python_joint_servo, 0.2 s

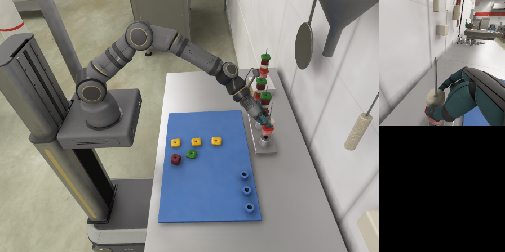R joints -17 48 -27 79 132 -29 -32, 682 -109 138, 68 0 -73, 0 -100 0, 24, tips 13 14 104, 13 64 105, 5 36 57. Torso joints 577. Base. Camera 463 -767 794, -6 70 -71, 100 1 -7
arm.servo_j([-0.305, 0.834, -0.464, 1.372, 2.300, -0.510, -0.563])
arm.gripper.move(0.024)
arm.move_thumb(0.013, 0.014, 0.104)
arm.move_index(0.013, 0.064, 0.105)
arm.move_middle(0.005, 0.036, 0.057)
torso.move(0.577)
base.move(0.000, 0.000, 0.000)

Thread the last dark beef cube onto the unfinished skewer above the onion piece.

arm.servo_j([-0.372, 0.739, -0.527, 1.533, 2.235, -0.456, -0.497])
arm.move_index(0.013, 0.065, 0.105)
arm.move_middle(0.005, 0.036, 0.061)
